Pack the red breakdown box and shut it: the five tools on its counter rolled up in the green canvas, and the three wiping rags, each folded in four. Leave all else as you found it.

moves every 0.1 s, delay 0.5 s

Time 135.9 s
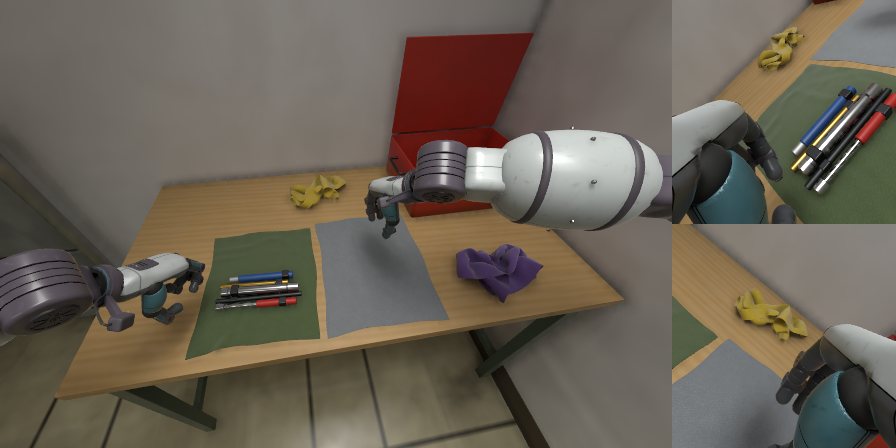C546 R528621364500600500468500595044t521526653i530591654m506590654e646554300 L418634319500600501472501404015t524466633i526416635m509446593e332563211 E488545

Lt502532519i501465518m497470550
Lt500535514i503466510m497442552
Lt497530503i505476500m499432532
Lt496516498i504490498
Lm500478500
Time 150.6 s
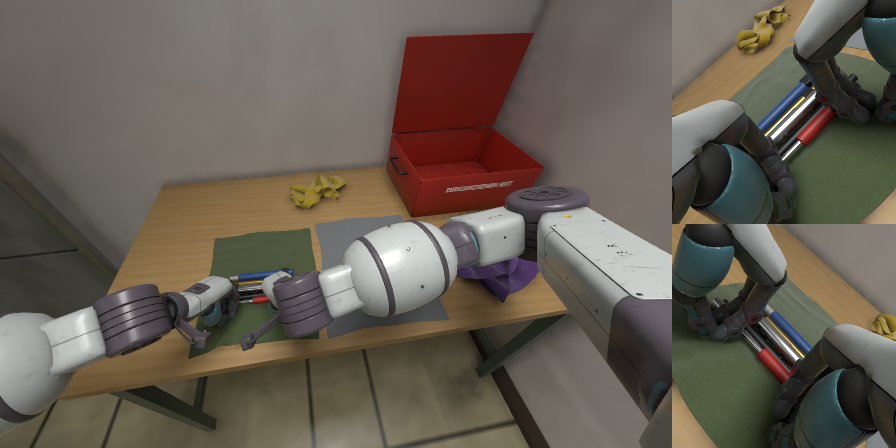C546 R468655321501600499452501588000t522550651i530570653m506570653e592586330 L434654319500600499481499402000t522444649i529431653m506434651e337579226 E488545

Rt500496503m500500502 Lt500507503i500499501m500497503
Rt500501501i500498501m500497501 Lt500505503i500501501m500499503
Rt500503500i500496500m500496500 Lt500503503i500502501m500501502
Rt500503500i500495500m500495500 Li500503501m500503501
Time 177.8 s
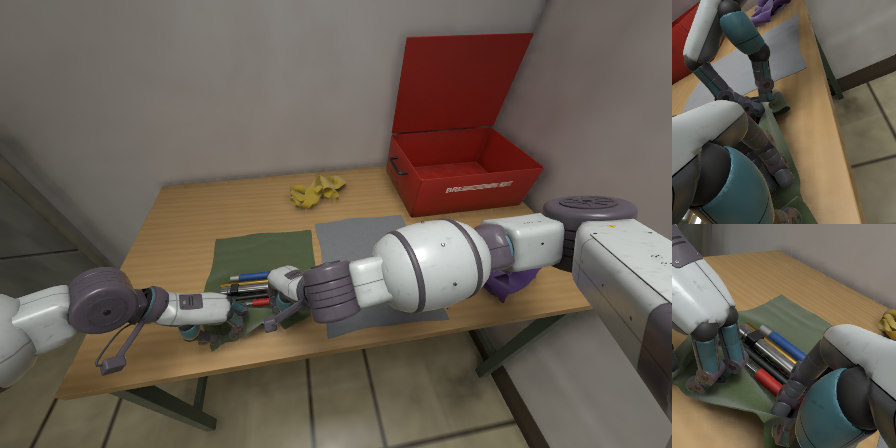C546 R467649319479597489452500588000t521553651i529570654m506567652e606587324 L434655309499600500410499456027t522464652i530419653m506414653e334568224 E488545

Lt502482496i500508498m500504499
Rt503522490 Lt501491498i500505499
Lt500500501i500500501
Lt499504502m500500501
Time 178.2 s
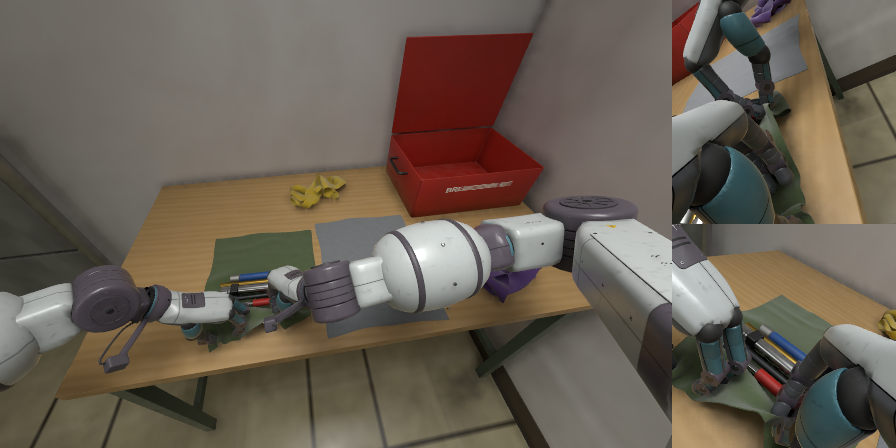C546 R467649319479597489452500588000t521553651i530570654m506567652e606587324 L435654310499600500410499456033t521470653i530417654m506415654e334568225 E488545

Lt499505502i500497502
hold
Lt500504501
Lt500504501
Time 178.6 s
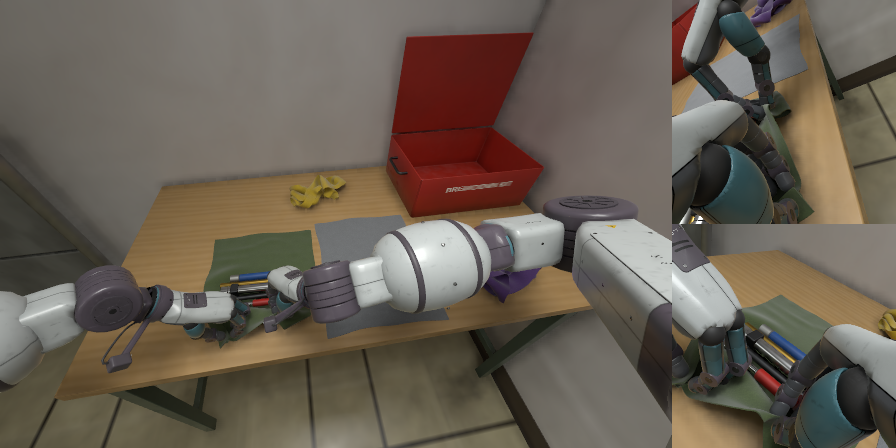C546 R467649319479597489452500588000t522553651i531570654m507566653e606586324 L436655310499600500410499456009t523453650i529425652m506420653e334569225 E488545

Lm500501501
L500504500t500504501i500496501m500500501
Lt500505501i500497501
L501504501t500501501
L501505501t500495499i500501500m500501500
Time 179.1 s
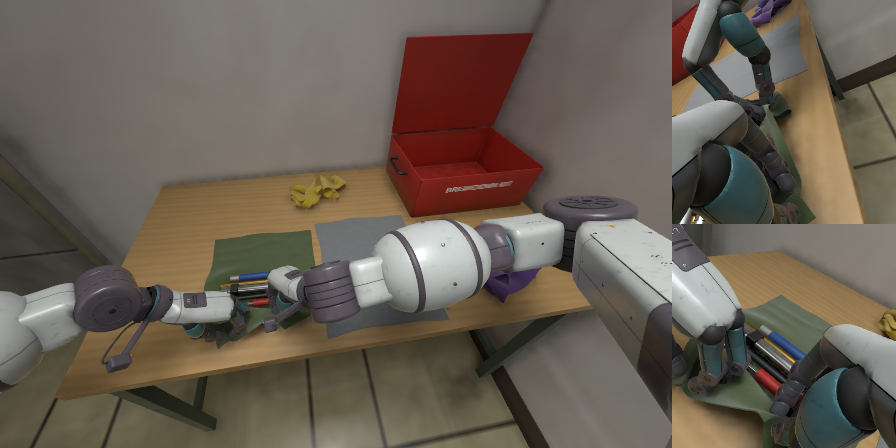C546 R467649319479597489452500588000t522553651i531570654m507566653e606587324 L436654310499600500410499456014t522457652i529425653m506420654e334568225 E488545

L501505501t501485496i500507498m500504499
L501505501t503475491i500514495m500508497
L501505501t503478491i500514495m500508497e501499504
L501504500t502483493
L502504500
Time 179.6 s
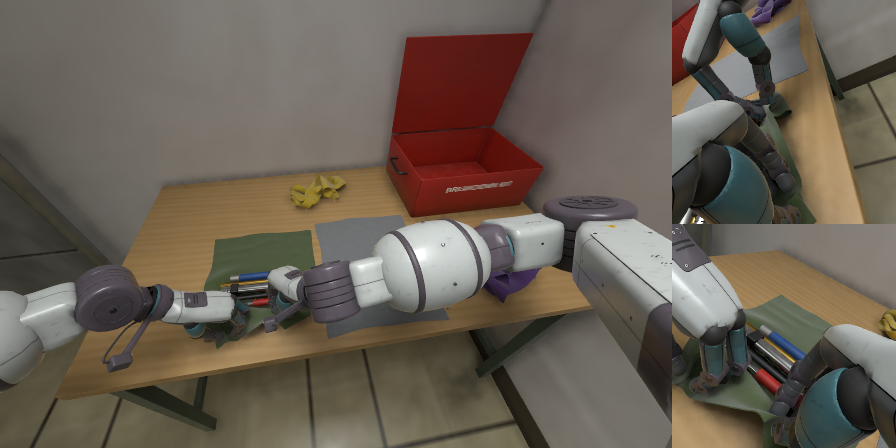C546 R467649319479597489452500588000t522553651i531570654m507566653e606587324 L436654310499600500410499456016t522459653i529424653m506421654e335569226 E488545

L502504501t502483493i500512496m500502500
L502504501t503482493
L502504501i499512496m500503500
Lt503481493i499512496
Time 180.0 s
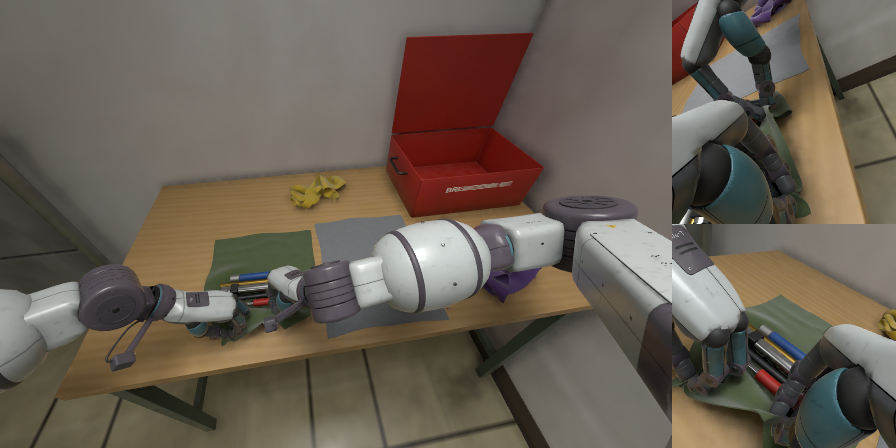C546 R467649319479597489452500588000t522553651i531570654m507566653e606587324 L437655311499600500410499456000t522449650i530430652m506429651e335569226 E488545

Li499513496
Lt503480492m501503499
Li500514495
Lt503479492m500504499
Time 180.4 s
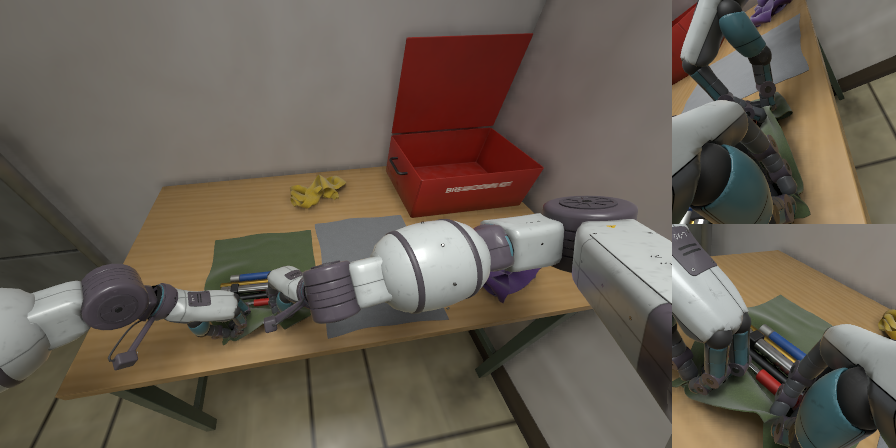C546 R467650319479597489452500588000t522553651i531570654m507566653e606587324 L437655311499600500410499456000t522448650i530431652m506430651e335569227 E488545

hold
Li499514495
Lt503478491i499515495
Lm501504498
Li499515494
Lt504477490i499515494m501504498
hold
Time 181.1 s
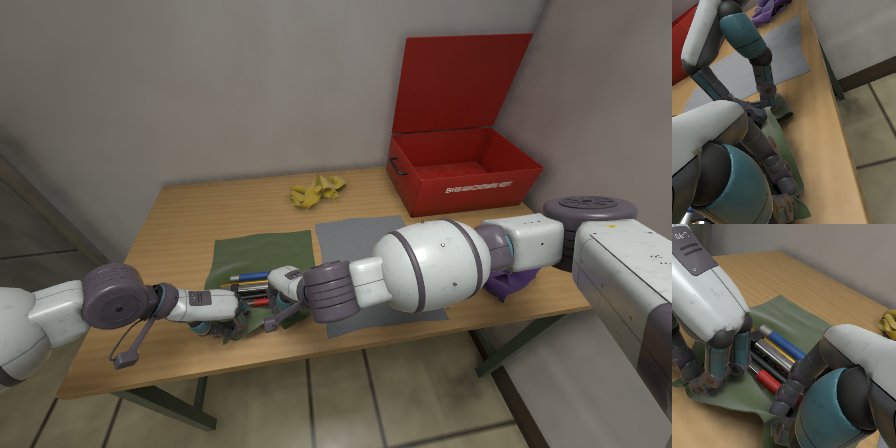C546 R467649319479597489452500588000t522553651i531570654m507566653e606587324 L438655311499600500410499456000t521448651i530431653m506432652e335569228 E488545

hold
L499504500
L498502500500499500500
L497499501500498499500
L497496501501497499500
L497494501501497499500
L497492501501497499500
L497491501501497498500i500516493
L497492501501497498500
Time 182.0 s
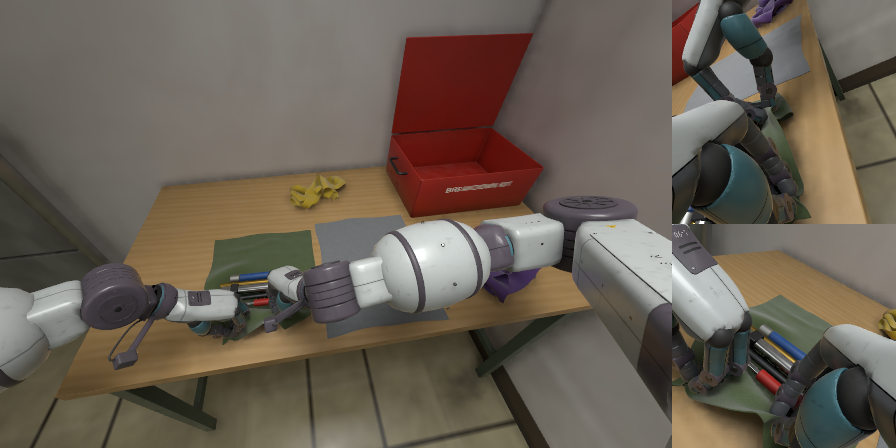C546 R467649319479597489452500588000t522553651i531570654m507566653e606587324 L437655311499600500411499455000t521448651i530432653m506433652e335569227 E488545

L498494500500497499500
L499495501500498499500
L499497501i498515494m500505499
hold
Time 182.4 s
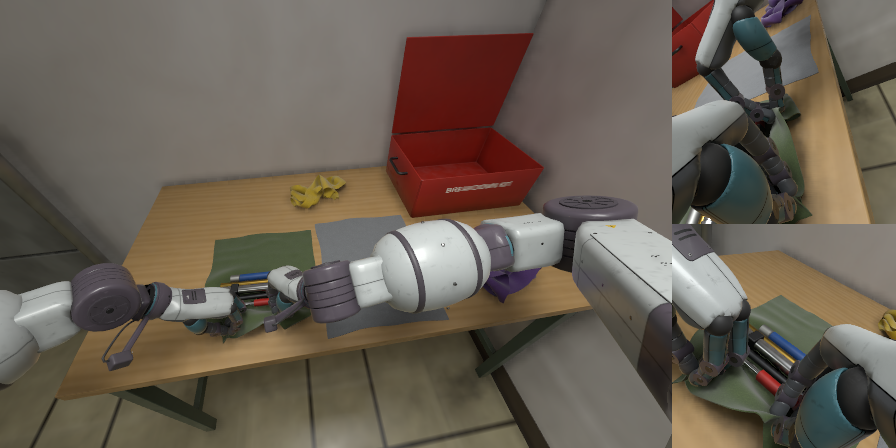C546 R467649319479597489452500588000t522553651i531570654m507566653e606587324 L436652311501600501413501451000t521448651i530431654m507433652e334568225 E488545

hold
Lt504477491m500505498
Lt504477490i498516493
R500499500 L500499500500499500500
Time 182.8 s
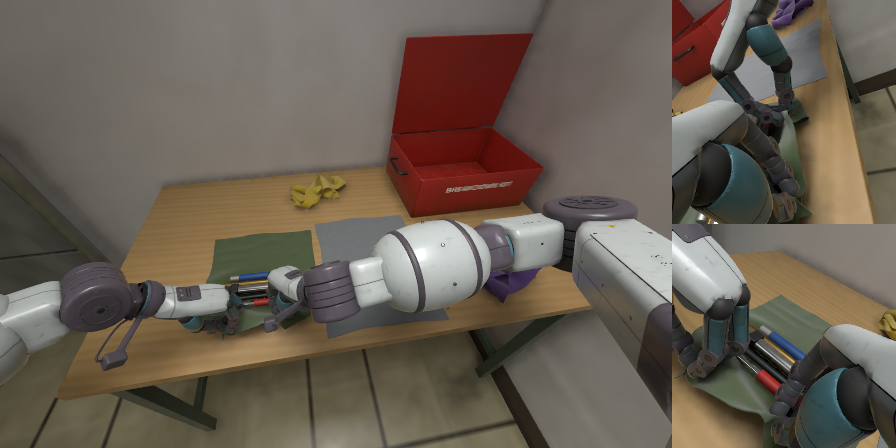C546 R467649319479597489452500588000t522553651i531570654m507566653e606587324 L436649312503600502414503449000t521447651i531433653m507433652e334566223 E488545

R500498501501501499500 L498498501t504477490m500506497
R499495502501501498500 L496496502500497500500
R499494502501501497500 L494494503500496500500
R499493503502502496500 L494493504500495500500i500517493
R499493502502502497500 L493493504500495500500
R498492503502502497500 L493493504500495500500
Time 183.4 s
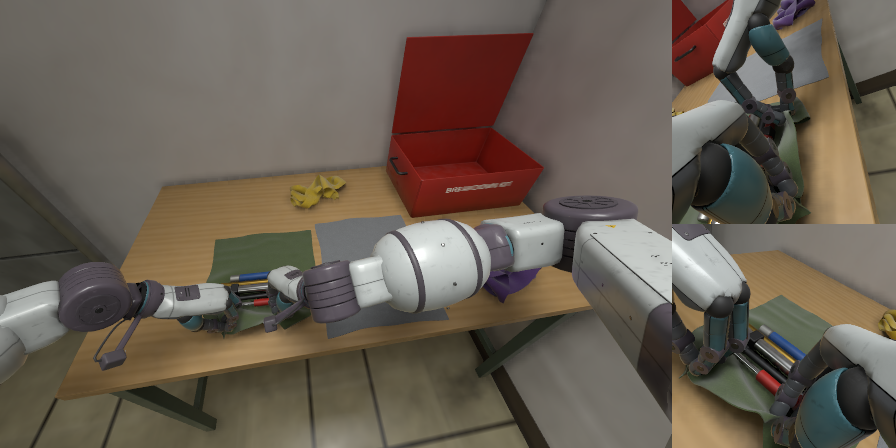C546 R467649319479597489452500588000t522553651i531570654m507566653e606586324 L435649312503600502415503448000t520446651i529432654m506433653e334566222 E488545

R499492504 L492493505501495500500
R499492504501501498500 L492494505500495500500
R499493504501502498500 L492495505500495500500
R499494504501502498500e492493506 L492495505500495501500
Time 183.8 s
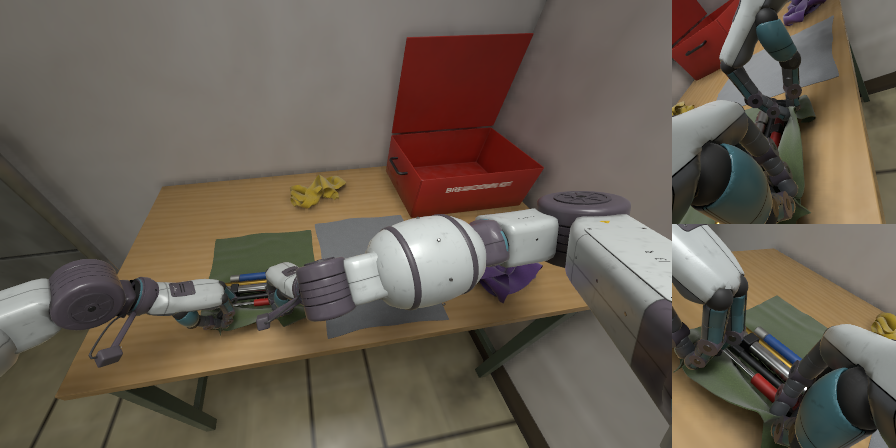C546 R467647320483598492454500589000t522553651i531570654m507566653e603585325 L433647313503600502418503443000t520446651i530433654m505433653e333565221 E488545

R499494504501502498500 L492495505500494501500
R499494504 L493495504500495500500
R499495504500501499500 L494497504501496500500
L496498503501497500500
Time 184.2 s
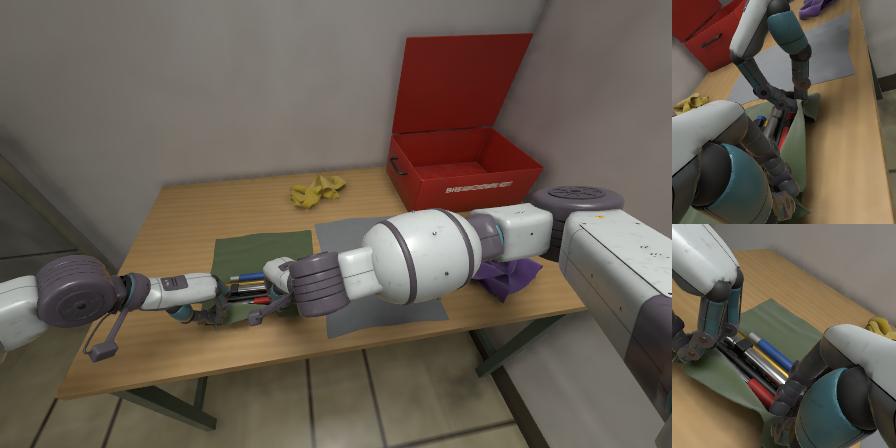C546 R467644322485599493456499590000t522553651i531570654m507566653e601584327 L430644315503600502422504438000t520446651i531434653m505433653e333564219 E488545

R500499501
Li498516493
Lm501507497
hold
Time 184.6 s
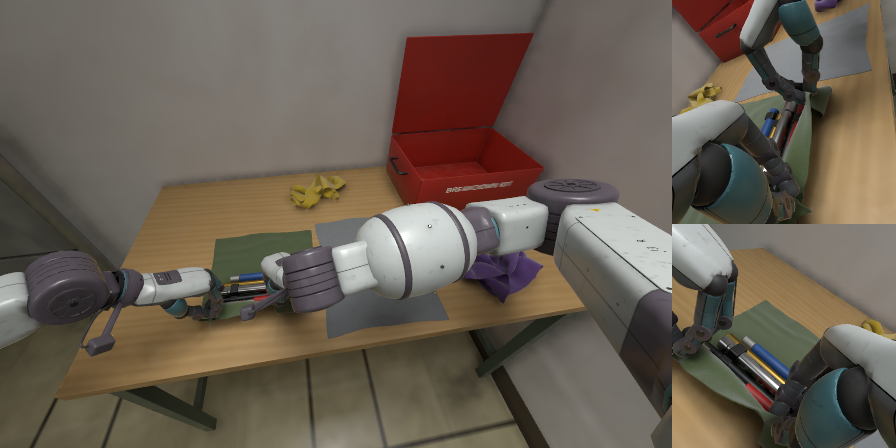C546 R466641324487599495458499591000t522553651i531570654m507566653e598582329 L427642317502600502426503432000t520446651i531434653m505433653e332563217 E488545

hold
R500499502 L500499501499499500500
R500498504500500499500 L499498504499498501500
R499496506500501498500 L499496507499497501500
R499496507 L499496508499497501500
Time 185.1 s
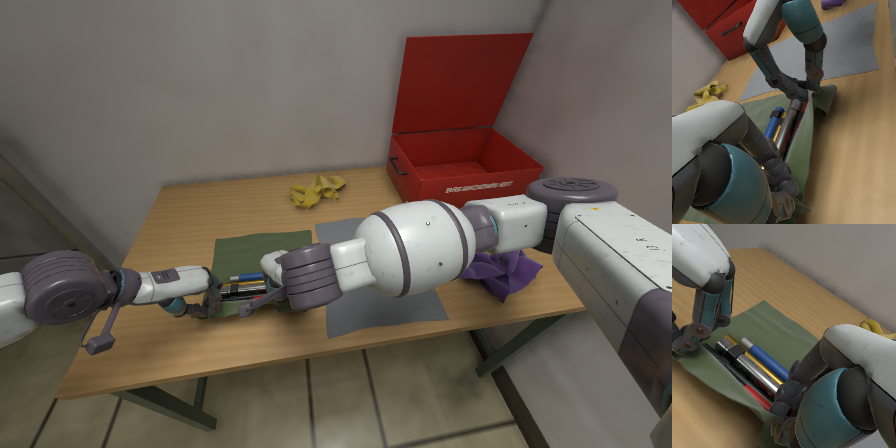C546 R466641324488599495458500591000t522553651i531570654m507566653e598581330 L427642317502600503428504431000t520445651i530433654m505432653e332562217 E488545

R498496508499501498500 L499496509499497501500
R499496508 L499496509499496501500t505478490
R498496509499500498500 L499496510499496501500
R499497509 L499497509499497501500e501498509
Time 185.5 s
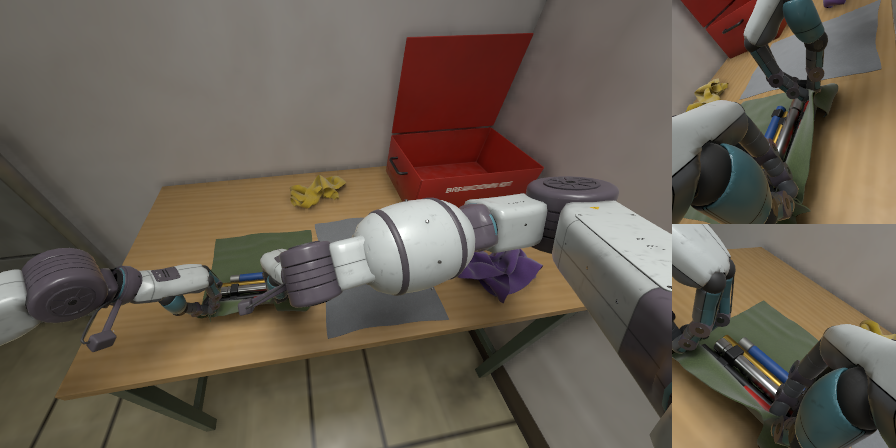C546 R466641325488599495458500591000t522553651i531570654m507566653e598581330 L426641318502600502429503430000t519445651i530433654m505432653e332562217 E488545

R498498509499500498500 L499497510500497501500
R499498509499501498500 L499497510500497501500
R499499510e497494503 L499498510499497501500
R499499510499501499500 L498498510499498501500
